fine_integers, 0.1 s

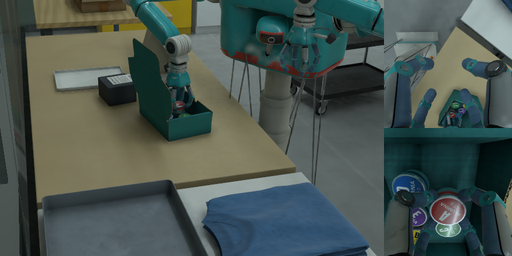R 378 -175 851, 1 1 -100, -37 93 1, 44, tips 0 -28 123, 28 0 123, 0 29 123, -29 0 123. L 355 260 1090, 1 1 -100, 71 70 1, 56, tips 0 35 123, 35 0 123, 0 -35 123, -35 0 123. Base. Camera 1691 944 1629, -70 -56 -45, -63 77 2
37761,-17522,85082,-5927,30782,126,4382,0,-2800,12280,2813,0,12303,0,2922,12302,-2918,0,12272,35504,26011,109026,12037,28894,173,5576,0,3463,12306,3454,0,12301,0,-3453,12340,-3456,0,12331,0,0,0

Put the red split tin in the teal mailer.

37790,-17607,82801,-5917,30760,147,2888,0,-1377,11770,822,0,11504,0,813,11493,-985,0,11556,35467,26015,109060,12031,28892,177,5566,0,3518,12375,3451,0,12282,0,-3505,12336,-3397,0,12324,-1,-5,1
